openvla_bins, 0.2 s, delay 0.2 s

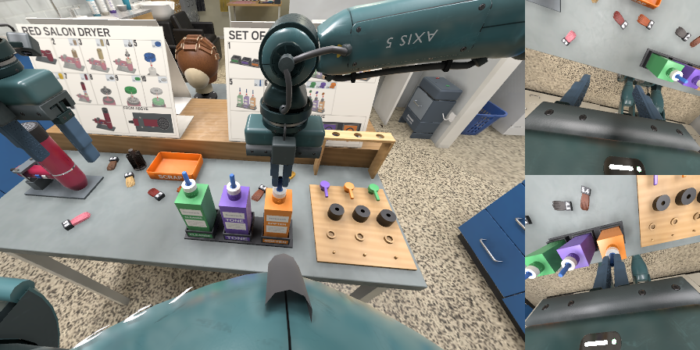R 33 7 372, 1 69 72, 100 5 -6, 7. L -323 -36 325, 0 69 72, 100 2 -2, 76. Base. Head 5 46. Camera 465, 0 -69 -72

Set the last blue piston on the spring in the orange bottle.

128 128 128 128 128 128 52 128 128 128 128 128 128 177 128 128 128 128 128
